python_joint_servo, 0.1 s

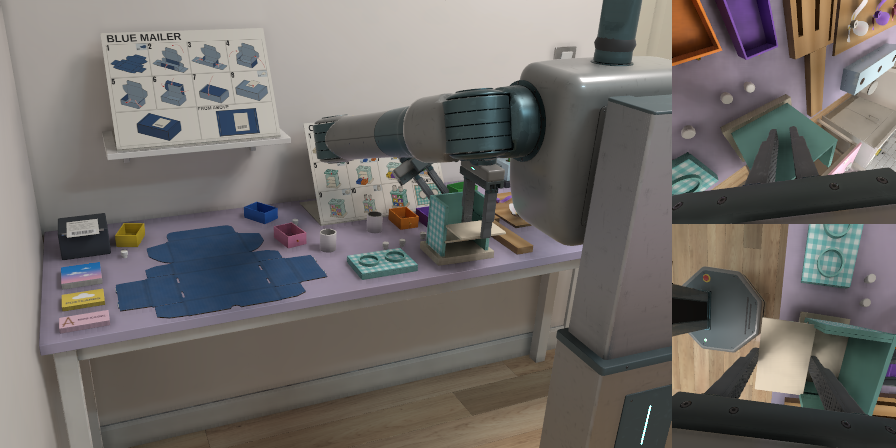R joints 73 19 -89 121 -107 95 12, 438 -9 112, 0 0 -100, 100 -1 0, 83. L joints 72 19 -86 68 -62 82 -145, 581 -7 107, -50 -46 -74, 0 -85 53, 20. Torso joints 764. Base. Camera -877 820 762, 87 -30 -39, -33 -95 1
right.servo_j([1.268, 0.323, -1.551, 2.105, -1.862, 1.652, 0.204])
right.gripper.move(0.083)
left.servo_j([1.265, 0.325, -1.508, 1.189, -1.079, 1.436, -2.534])
left.gripper.move(0.020)
torso.move(0.764)
base.move(0.000, 0.000, 0.000)

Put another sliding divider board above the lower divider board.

right.servo_j([1.268, 0.324, -1.551, 2.105, -1.865, 1.651, 0.205])
right.gripper.move(0.073)
left.servo_j([1.265, 0.320, -1.509, 1.181, -1.076, 1.443, -2.532])
